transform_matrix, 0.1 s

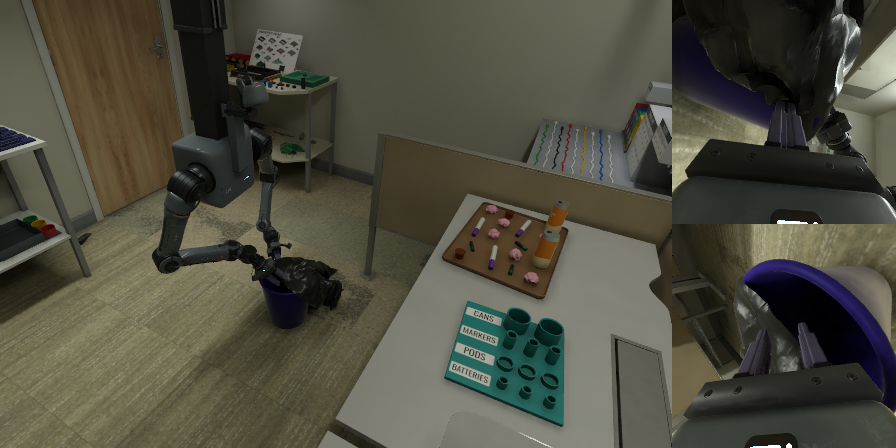R 274 6 288, 64 27 -72, -66 -28 -70, 40. L 175 166 230, 68 -72 -17, 12 -13 98, 2. Base. Camera 1024 -1238 1581, -30 78 -56, 92 39 4
right matrix: 0.385 -0.661 0.644 0.274 -0.923 -0.278 0.266 0.006 0.003 -0.697 -0.717 0.288; gripper: 0.040
left matrix: 0.728 0.119 0.676 0.175 0.686 -0.128 -0.716 0.166 0.002 0.985 -0.175 0.230; gripper: 0.002
base: 0.000 0.000 0.000

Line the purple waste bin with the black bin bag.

right matrix: 0.378 -0.667 0.642 0.287 -0.926 -0.275 0.259 0.011 0.004 -0.692 -0.722 0.272
left matrix: 0.726 0.118 0.677 0.174 0.687 -0.125 -0.715 0.165 0.001 0.985 -0.172 0.230; gripper: 0.000
